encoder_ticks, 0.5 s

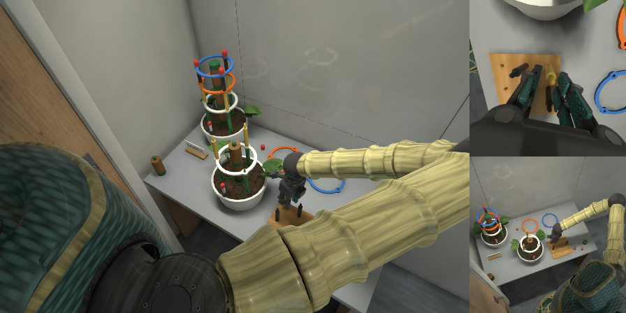R joints 93 48 45 113 -109 -46 9, 599 -242 100, 4 8 -100, 89 -46 0, 32. Torso joints 801. Base. Camera 37 -346 1051, 56 30 -77, 37 -93 -10
3108,2595,2562,3339,813,1526,2149,32,801,0,0,2048

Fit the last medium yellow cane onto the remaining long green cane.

3101,2591,2560,3334,805,1533,2153,32,801,0,0,2048
